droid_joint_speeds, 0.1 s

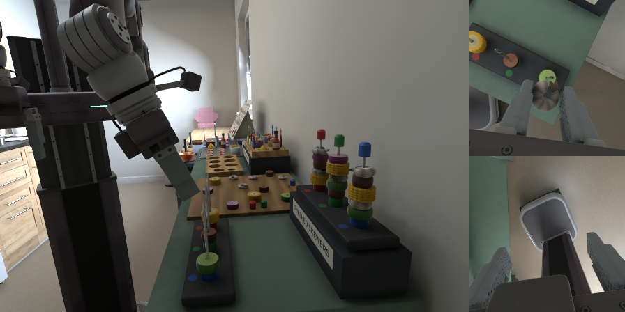R joints -17 10 31 124 0 14 32, 310 -115 230, 0 0 -100, -26 -97 0, 94. L joints -18 61 6 69 -31 51 -65, 570 120 188, 9 40 -91, 97 -25 -2, 35. Torso joints 891. Base. Camera 921 -23 317, -81 55 -23, 57 82 -4

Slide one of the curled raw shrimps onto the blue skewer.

[0.00, 0.00, 0.00, 0.00, 0.00, 0.00, 0.00, 0.00, -0.01, 0.02, -0.01, -0.03, 0.01, 0.02, 0.00, 0.65, 0.000, 0.000, 0.000, 0.00]
